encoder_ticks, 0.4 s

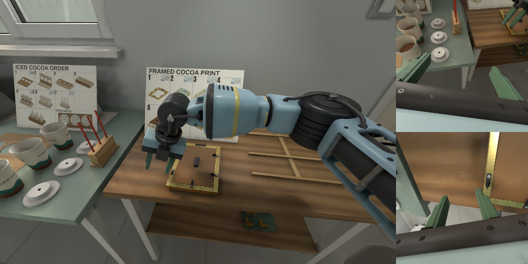R joints 128 23 -93 87 -84 68 82, 587 -27 60, 10 32 -94, -30 -89 -34, 50. L joints 42 65 23 133 -93 73 -9, 472 328 198, 68 -48 -56, -67 -72 -18, 110. Torso joints 274. Base. Camera 236 -31 430, 76 -28 -58, -35 -94 0
3508,2314,987,3041,1093,2827,2976,50,2522,2787,2312,3565,988,2875,1942,110,274,0,0,2048

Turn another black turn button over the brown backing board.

3495,2341,977,3079,1069,2809,2987,50,2522,2787,2312,3565,988,2875,1942,110,274,0,0,2048
